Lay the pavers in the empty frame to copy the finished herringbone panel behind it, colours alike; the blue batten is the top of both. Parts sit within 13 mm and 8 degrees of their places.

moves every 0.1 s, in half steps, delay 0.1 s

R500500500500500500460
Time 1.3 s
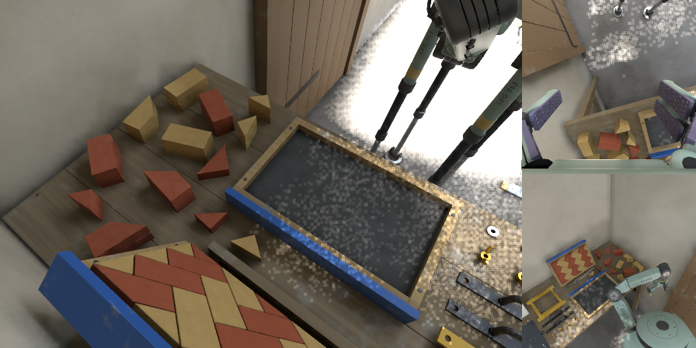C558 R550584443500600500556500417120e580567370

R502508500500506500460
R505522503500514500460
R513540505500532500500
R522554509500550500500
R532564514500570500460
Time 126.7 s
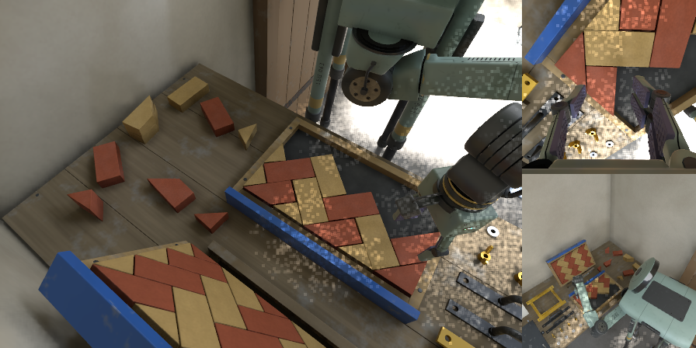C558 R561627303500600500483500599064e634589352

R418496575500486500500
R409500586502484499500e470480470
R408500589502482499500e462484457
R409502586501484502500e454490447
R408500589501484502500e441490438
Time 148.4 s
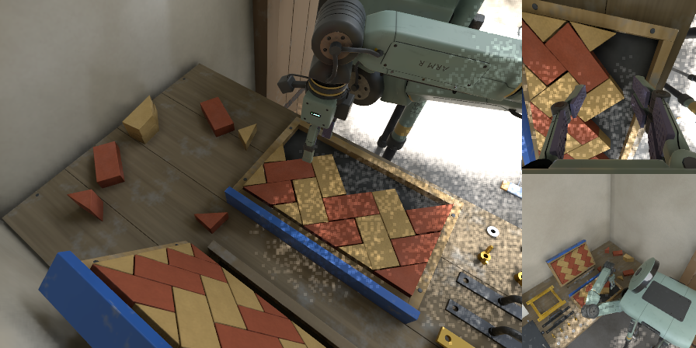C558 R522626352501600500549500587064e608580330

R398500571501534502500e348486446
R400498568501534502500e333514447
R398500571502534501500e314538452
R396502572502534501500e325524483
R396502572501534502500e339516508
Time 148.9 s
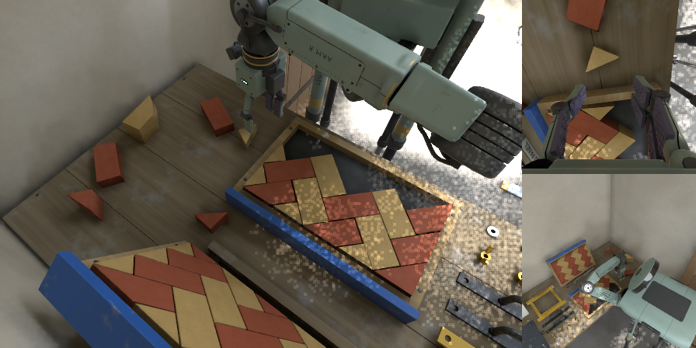C558 R495626371501600500574499567064e564580315

R405506567499532502500e355522517
R421512556501526502500e387518522
R440514542501520502500
R460510527501514502500
R479506513
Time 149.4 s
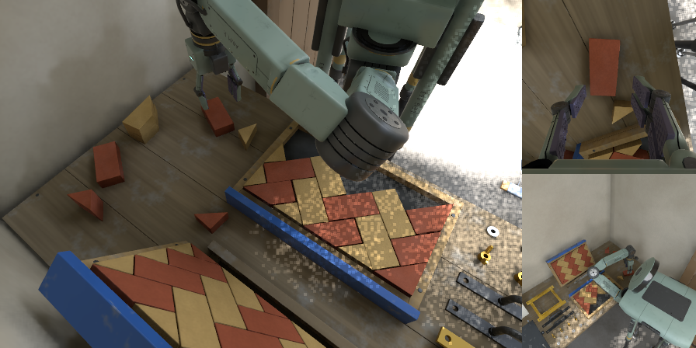C558 R472628388501600500590499544064e528584320

R492504502501502502500
hold
hold
hold
R500510500
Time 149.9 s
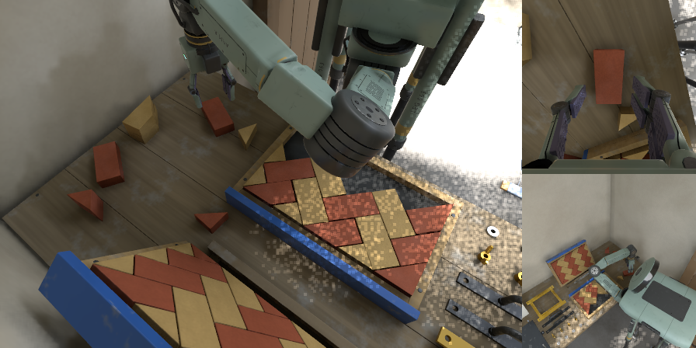C558 R470629388500600500590500543064e527584320

R500520500
R500532500
R500538500
R500538500
R499530498
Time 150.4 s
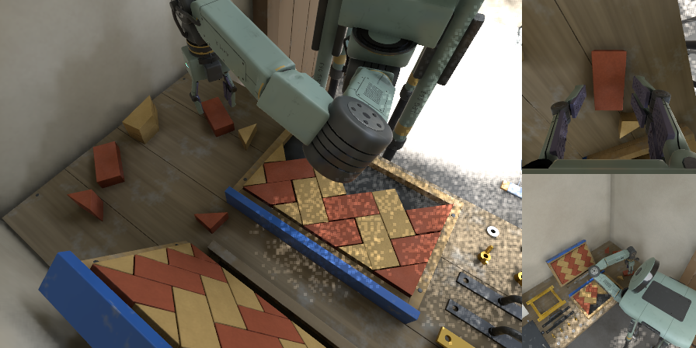C558 R470636389500600500590500543064e527587319

R500522500
R500514500
R500506500
hold
hold
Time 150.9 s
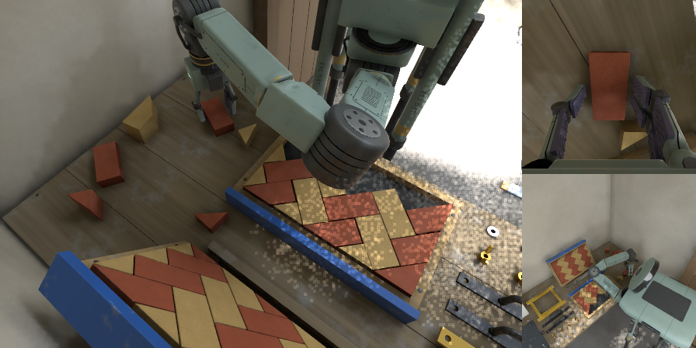C558 R470641388500600500590500543064e527589319

R500500500500500500477
hold
hold
hold
hold
hold
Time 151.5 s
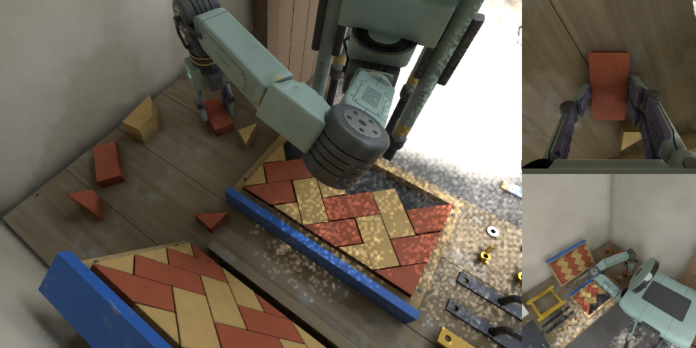C558 R470641388500600500590500543050e527589319

R500494500
R500482500
R502462499
R504442499500498500500
R514432491500494500500
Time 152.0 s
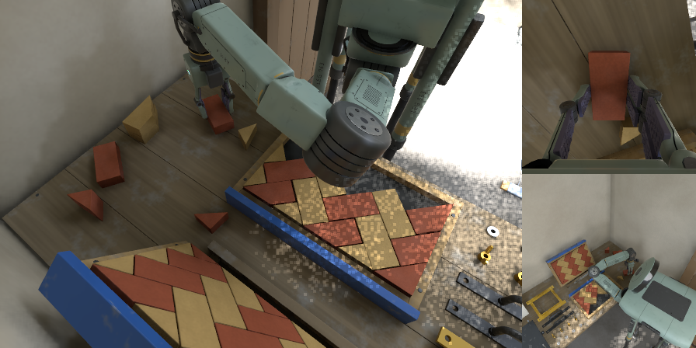C558 R470635388500600500590500543050e528586319

R531434480500486500500
R554450465500476500500
R577472451500466500500
R593488440500460500500
R603496433499456498500
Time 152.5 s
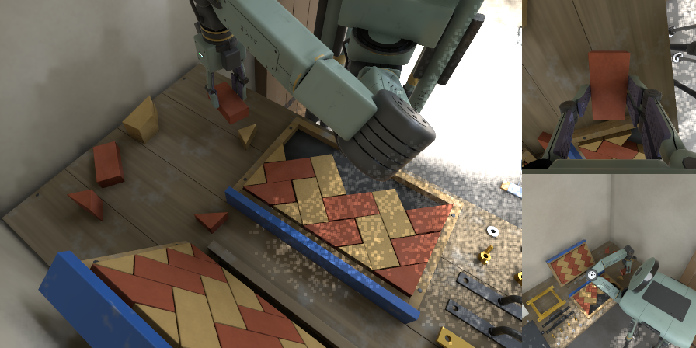C558 R484623380499600500579501561050e549582315

R605500432499454498500
R607500434499454498500
R609500431501452498500
R607500432501452498500
R605500432499454498500
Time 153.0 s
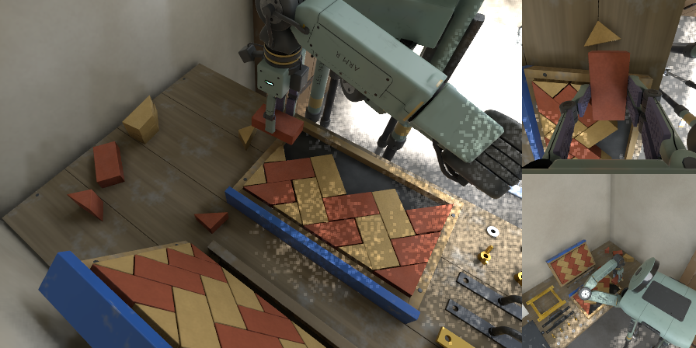C558 R512623362499600501547500588050e588591315

R605498434499456498500e641542549
R605500434499456498500e655510590
R603504433499454498500e660478633
R598508437499456498500e640468650
R587516444499462498500e605468644
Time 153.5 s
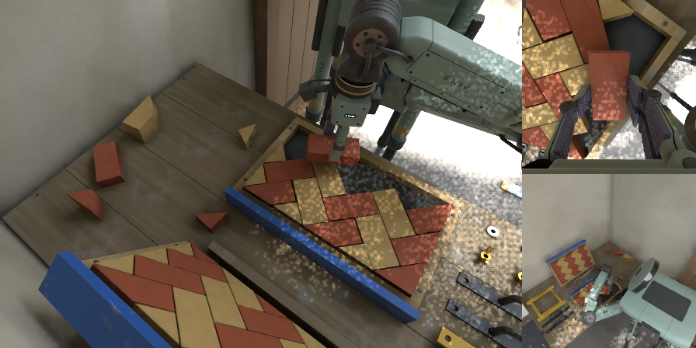C558 R540623344500600501507499600050e628593341

R566520457498472499500e565488602
R544516472498480499500e535506554
R524510484498490501500e517512522
R508502493500496500500
hold
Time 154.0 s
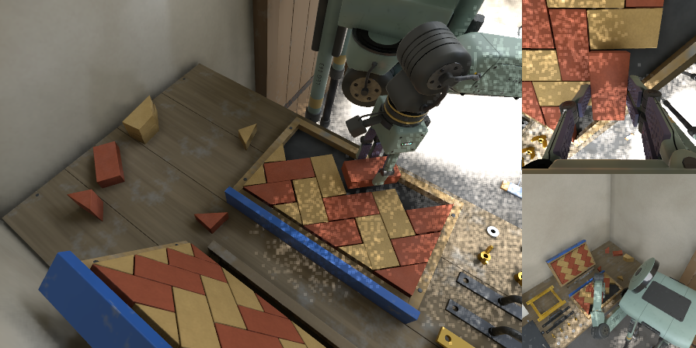C558 R553627336500600500487500599050e638593356

hold
hold
R500500500
R500506500e502498506
R501510502e501494510
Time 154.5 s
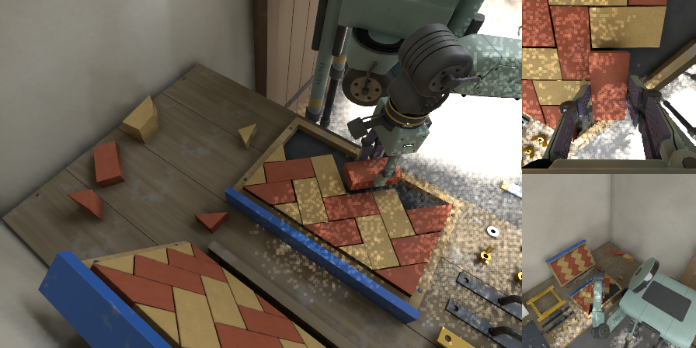C558 R553628335500600500487500599050e638593356

R501510502e504494511
R500508500e504492511
R499508498e501490510
R500508500e501490510
R499508498e500494506
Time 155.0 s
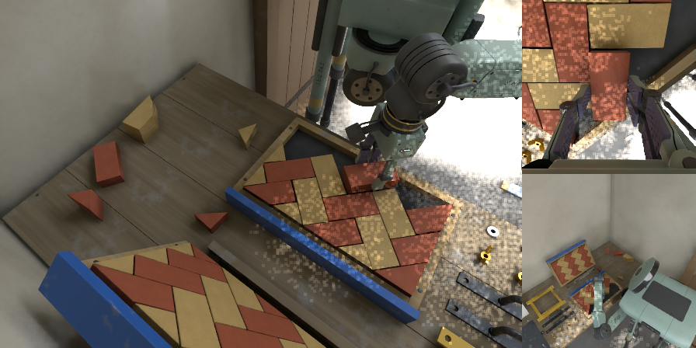C558 R553631335500600500487500599050e638591358

R497506497
R497504497
R499506498
R500508500
R500510500
